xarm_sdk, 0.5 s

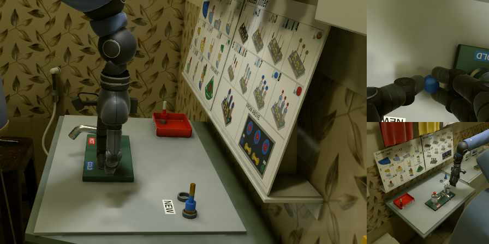R 577 -190 83, -3 4 -100, -37 93 4, 7, tips 0 -15 175, 15 14 177, -15 15 177. Camera 816 -1072 510, -9 94 -33, 99 13 10
arm.set_servo_cartesian([577.3, -189.5, 83.3, 177.5, -0.6, -158.0])
arm.set_gripper_position(37)
arm.move_thumb(0.0, -14.6, 174.8)
arm.move_index(15.2, 14.0, 177.3)
arm.move_middle(-15.2, 14.9, 177.2)

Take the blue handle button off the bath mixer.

arm.set_servo_cartesian([578.1, -196.4, 31.6, 177.6, -0.6, -163.8])
arm.set_gripper_position(0)
arm.move_thumb(0.0, -0.3, 168.0)
arm.move_index(15.2, 2.0, 172.2)
arm.move_middle(-15.2, 1.8, 172.2)
